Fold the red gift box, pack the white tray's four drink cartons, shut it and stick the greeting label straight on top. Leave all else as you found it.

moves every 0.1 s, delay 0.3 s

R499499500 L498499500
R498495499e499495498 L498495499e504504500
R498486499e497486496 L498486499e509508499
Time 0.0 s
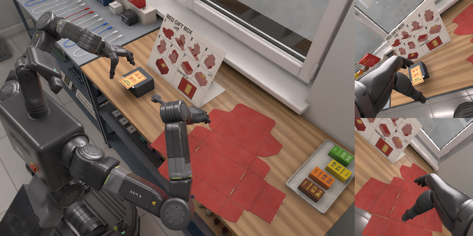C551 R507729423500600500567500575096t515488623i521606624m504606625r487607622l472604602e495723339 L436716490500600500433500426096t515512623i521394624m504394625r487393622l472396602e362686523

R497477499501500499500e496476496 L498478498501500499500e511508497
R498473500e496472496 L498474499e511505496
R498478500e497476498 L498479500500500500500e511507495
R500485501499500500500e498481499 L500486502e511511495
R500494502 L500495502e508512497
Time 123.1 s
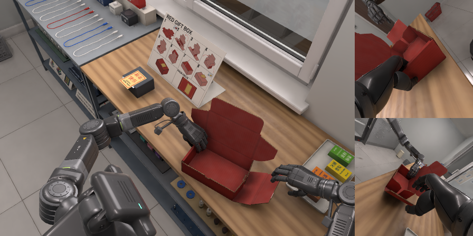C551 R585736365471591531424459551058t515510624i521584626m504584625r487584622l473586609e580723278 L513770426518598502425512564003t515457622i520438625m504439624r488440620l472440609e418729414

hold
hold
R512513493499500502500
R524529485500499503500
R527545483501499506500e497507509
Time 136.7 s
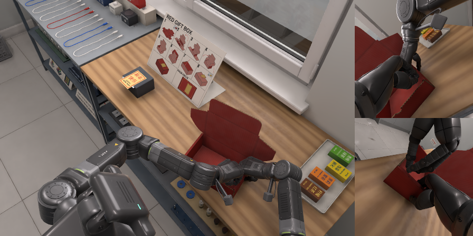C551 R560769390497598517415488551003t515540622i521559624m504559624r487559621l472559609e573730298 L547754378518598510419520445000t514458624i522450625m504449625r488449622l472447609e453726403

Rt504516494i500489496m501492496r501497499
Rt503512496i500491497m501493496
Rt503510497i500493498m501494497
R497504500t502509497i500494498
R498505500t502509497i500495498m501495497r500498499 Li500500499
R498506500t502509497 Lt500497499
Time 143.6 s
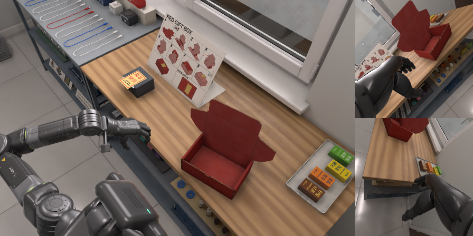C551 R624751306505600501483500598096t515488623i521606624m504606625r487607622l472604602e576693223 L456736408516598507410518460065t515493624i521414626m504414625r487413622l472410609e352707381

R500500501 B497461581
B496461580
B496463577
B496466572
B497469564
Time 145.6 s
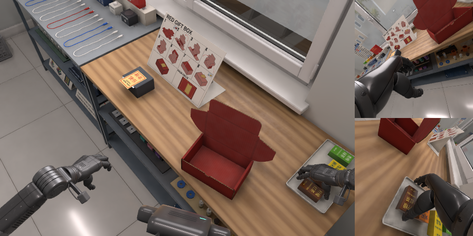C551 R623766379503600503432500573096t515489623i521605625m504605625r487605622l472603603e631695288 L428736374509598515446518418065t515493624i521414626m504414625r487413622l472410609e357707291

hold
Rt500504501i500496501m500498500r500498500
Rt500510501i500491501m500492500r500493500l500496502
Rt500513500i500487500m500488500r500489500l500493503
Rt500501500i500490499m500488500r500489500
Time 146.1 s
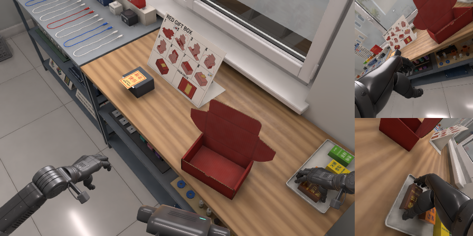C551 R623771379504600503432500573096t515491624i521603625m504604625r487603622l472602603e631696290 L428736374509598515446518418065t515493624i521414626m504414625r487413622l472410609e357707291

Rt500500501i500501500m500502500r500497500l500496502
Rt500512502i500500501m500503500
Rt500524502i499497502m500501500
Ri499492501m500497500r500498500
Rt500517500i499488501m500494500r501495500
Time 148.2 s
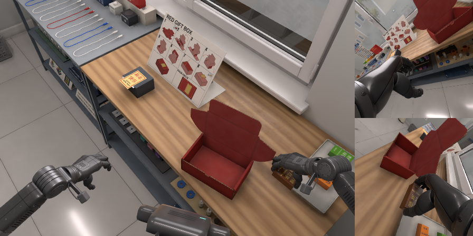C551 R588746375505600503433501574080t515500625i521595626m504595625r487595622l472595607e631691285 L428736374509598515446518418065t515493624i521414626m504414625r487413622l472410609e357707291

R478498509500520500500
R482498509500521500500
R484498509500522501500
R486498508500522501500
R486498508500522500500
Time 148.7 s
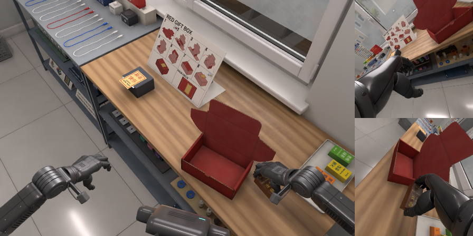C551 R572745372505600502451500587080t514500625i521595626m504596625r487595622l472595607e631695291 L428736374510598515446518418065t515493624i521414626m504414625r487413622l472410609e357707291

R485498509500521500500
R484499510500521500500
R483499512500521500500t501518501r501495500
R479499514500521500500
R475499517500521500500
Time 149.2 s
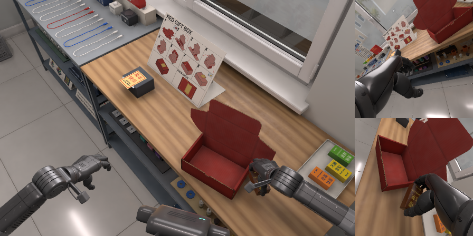C551 R566745375505600501481500598080t514500625i521595626m504596625r487595622l472595607e630703302 L428736374509598515446518418065t515493624i521414626m504414625r487413622l472410609e357707291

R468499523500521499500
R462500528499520499500e452519570
R457501532499518499500e451501566
R456500534500517499500e454486557
R456500535500515500500e453477550
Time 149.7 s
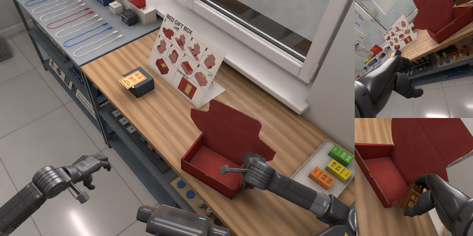C551 R553745384504600499520500598080t515500625i521595626m504595625r487595622l472595607e614721335 L428736374509598515446518418065t515493624i521414626m504414625r487413622l472410609e357707291

R457500536500514500500e453472543
R458500536500512500500e453469537
R457500536501511500500e453467532
R458500535501510500500e451465527
R461500533501509500500e451472522
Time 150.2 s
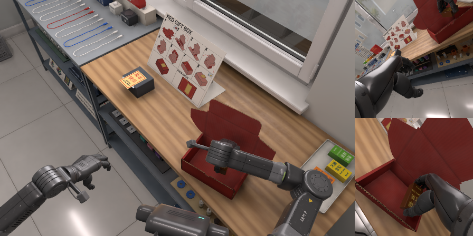C551 R532746400505600496545501590080t515500625i521595626m504595625r487595622l472595607e591711358 L427736374509598515446518418065t515493624i521414626m504414625r487413622l472410609e357707291

R474499522501506500500e466484513
hold
hold
hold
hold
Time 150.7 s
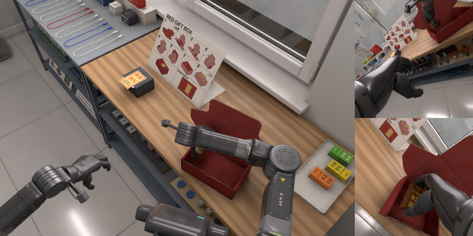C551 R515747414505600496556500583080t515500625i521595626m504595625r487595622l472595607e573701367 L427736374510598515446518418065t515493624i521414626m504414625r487413622l472410609e357707291

hold
hold
R502498499
Rt499518501i500491501r500495501
hold
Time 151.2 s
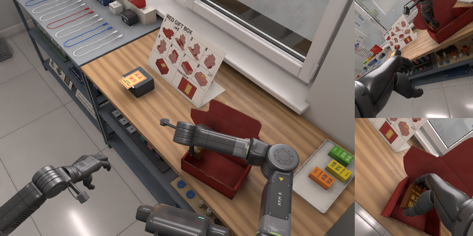C551 R515747415505600497557500582080t515500625i521595626m504595625r487595622l472595607e573701367 L428736374510598515446518418065t515493624i521414626m504414625r487413622l472410609e357707291

hold
R501499499r500496500
hold
R502506500
R503519502
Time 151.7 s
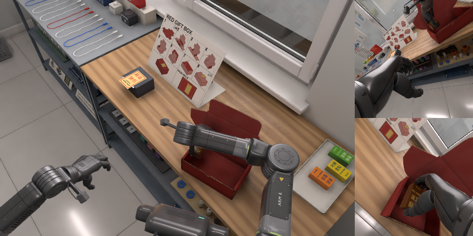C551 R516746415504600497557500582080t515500625i521595626m504595625r487595622l472595607e573701367 L427736374510598515446518418065t515493624i521414626m504414625r487413622l472410609e357707291

R504532502
R503538501
R502536500
R501531499e499514499
R501525499e498510500
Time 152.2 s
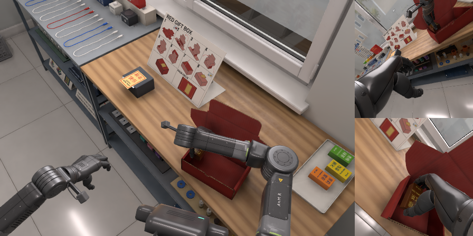C551 R516755416505600497557500582080t515500625i521595626m504595625r487595622l472595607e574706367 L427736374510598515446518418065t515493624i521414626m504414625r487413622l472410609e357707291

R501518499
R501513499
R501510499
R501509499t499509501i500495501m500498500r500498500
Rt500499500i500499500m500499500r500499500
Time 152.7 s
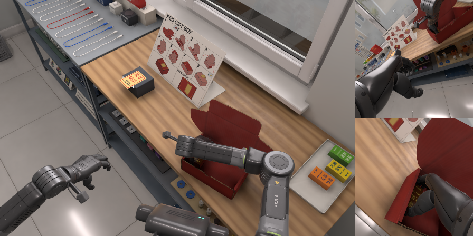C551 R516768416505600497557500582080t515500625i521595626m504595625r487595622l472595607e573711366 L427736374510598515446518418065t515493624i521414626m504414625r487413622l472410609e357707291

Ri500501500m500501500r500501500l500501500
Rt500499500i500502500m500502500r500502500
Rt500499500i500503500m500503500r500503500l500502499
Rt500498500i500503500m500503500r500503500l500503499
hold
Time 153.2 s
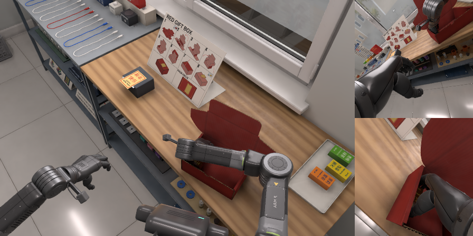C551 R517771416505600497557500582084t515497625i521596626m504596625r487596622l472596607e573713366 L427736374510598515446518418065t515493624i521414626m504414625r487413622l472410609e357707291

Rm500503500r500503500
R501496499t500499500i500501500m500502500l500503498
R501493499t500498500r501502500l500504498
R501479499
R501461499l500501500
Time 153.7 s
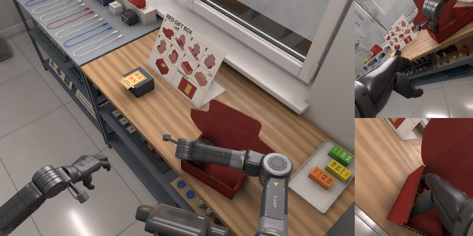C551 R516771416505600497557500582090t515495625i521600626m504600625r487599622l472598606e573713366 L427736374510598515446518418065t515493624i521414626m504414625r487413622l472410609e357707291

R503447498t500499500i500501500r500501500e503472501
R507444494e507470499
R517455485499500498500t500498500i500502500m500502500r500502500l500501499e515468495
R531472473498499497500e528466488
R542486465497498496500t500497499i500502499m500503500r500503500l500502499e539468481
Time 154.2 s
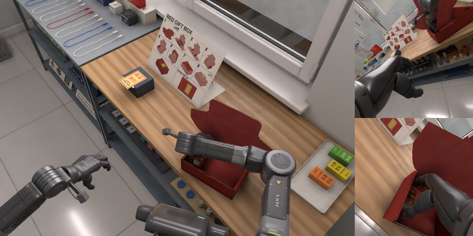C551 R517759415504600497557500582093t515493625i521601626m504601625r488602622l472601604e574707366 L427736374510598515446518418065t515493624i521414626m504414625r487413622l472410609e357707291

R547493461496498496500r500502500e542470476
R548496460496498496500t500497500i500504499m500502500r500502500l500501499e542480473
R548497460497498496500e543490470
R548498460497498497500t500499500m500502500r500501500l500501499e545499466
R548498461498497497500i500503499r500501500e546502461
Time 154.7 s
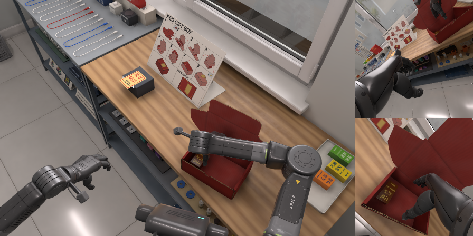C551 R531746404509599495555499584096t515490624i521601626m504604625r487605622l472603603e588692360 L427736374510598515446518418065t515493624i521414626m504414625r487413622l472410609e357707291

R549499462498497498500e546503455
R550499465499496499500
R552500467499495499500
R554500470499493499500
R555500478499491500500
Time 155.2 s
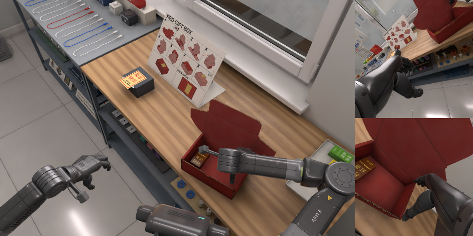C551 R554745386514599492551500586096t515488623i521605624m504606625r487607622l472601604e609690343 L428736374510598515446518418065t515493624i521414626m504414625r487413622l472410609e357707291

R556500489500488500500
R554500505500486500500
R550500523500485499500
R546500537500486499500
R543500544500487500500
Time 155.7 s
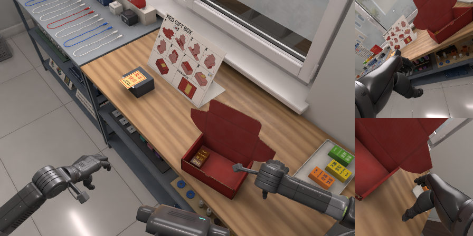C551 R579745374515599493540500592096t515488623i521606624m504606625r487607622l472601604e628698311 L428736374510598515446518418065t515493624i521414626m504414625r487413622l472410609e357707291

R541499545500487500500
R540499545501486500500
R539499541501484500500
R537499532501482500500
R531500519501480500500
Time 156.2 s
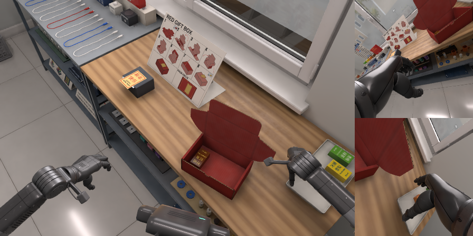C551 R601746390517598496518501598096t515488623i521606624m504606625r487607622l472601604e631701300 L428736374510598515446518418065t515493624i521414626m504414625r487413622l472410609e357707291

R525502504501479500500
R521504494501479500500
R520506489500479499500
R521509487500479499500
R521511486500479500500
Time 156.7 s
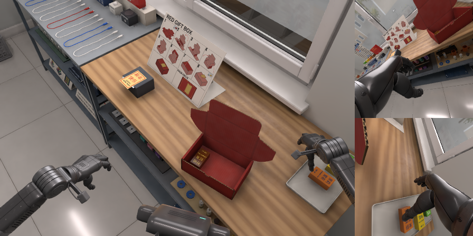C551 R618746403517599501488501599096t515488623i521606624m504606625r487607622l472601604e630701302 L428736374509598515446518418065t515493624i521414626m504414625r487413622l472410609e357707291

R522513486500479500500
R522514485500479500500
R523515484500479500500
R523514484500479500500
R518511487500482500500
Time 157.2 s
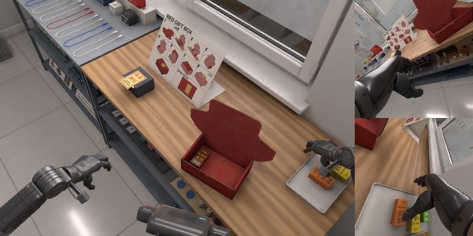C551 R629751396515599508452500588096t515488623i521606624m504606625r487607622l472601604e631702296 L428736374509598515446518418065t515493624i521414626m504414625r487413622l472410609e357707291

R509506493
hold
hold
hold
hold
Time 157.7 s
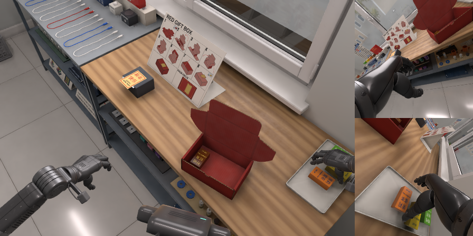C551 R637757391512599512432500573096t515488623i521606624m504606625r487607622l472601604e631703296 L428736374509598515446518418065t515493624i521414626m504414625r487413622l472410609e357707291

hold
R499498501
R498498501
hold
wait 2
R499512501
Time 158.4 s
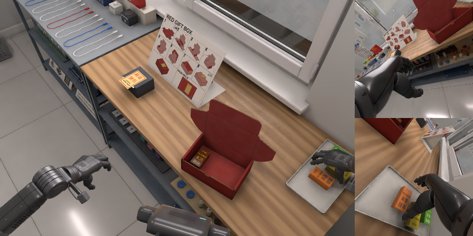C551 R637757391512599511432500573096t515488623i521606624m504606625r487607622l472601604e631703296 L428736374509598515446518418065t515493624i521414626m504414625r487413622l472410609e357707291

R499524502500499500500
R499529502
R499524501t500502501i500498501m500498500r500497500l500502499
R500519500t500506502m500499500
R500515499t500501501m500498500r500499500
R499510500
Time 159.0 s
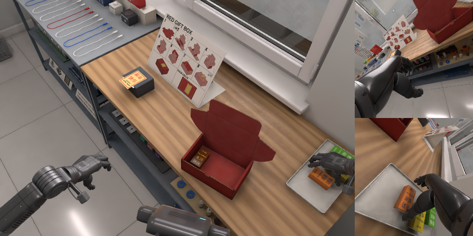C551 R637764392512599511431500572096t515488623i521606624m504606625r487607622l472601604e631703298 L428736374509598515446518418065t515493624i521414626m504414625r487413622l472410609e357707291

R499504500
hold
Rt500504501i500496501m500498500r500498500l500498501
Rt500510501i500491501m500492500r500492500l500494503
Rt500513500i500487500m500488500r500489500l500492504
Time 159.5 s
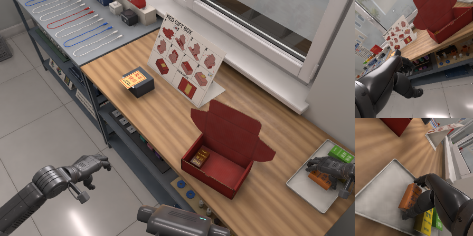C551 R637771392512599511431500572096t515490624i521604625m504604625r487605622l472603603e631703299 L428736374509598515446518418065t515493624i521414626m504414625r487413622l472410609e357707291

Rt500508500i500490499m500488500r500489500
Rt500501501i500502500m500502500r500496500l500498501
Rt500510502i500499501m500503500
Rt500520502i499495502m500501500r500499500
Rt500520501i499491501m500496500r500497500
